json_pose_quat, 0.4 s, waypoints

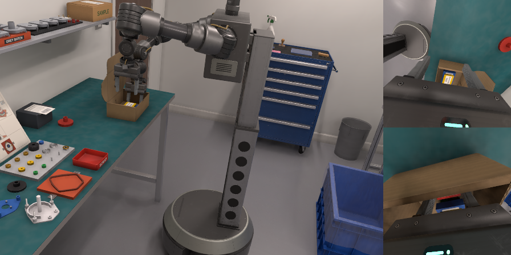R 515 -50 19, 0 21 -98, -100 5 1, 59. L 481 210 199, 0 0 -100, 100 -5 0, 80. Base. Camera 21 1706 791, 8 -90 -44, -98 -14 11
{"right": {"position": [0.515, -0.050, 0.019], "rotation": [0.073, -0.687, 0.719, 0.074], "gripper": 0.059}, "left": {"position": [0.481, 0.210, 0.199], "rotation": [0.000, -0.724, -0.690, -0.002], "gripper": 0.080}, "base": [0.000, 0.000, 0.000]}

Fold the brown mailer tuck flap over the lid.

{"right": {"position": [0.514, -0.051, 0.018], "rotation": [0.075, -0.686, 0.720, 0.073], "gripper": 0.071}}
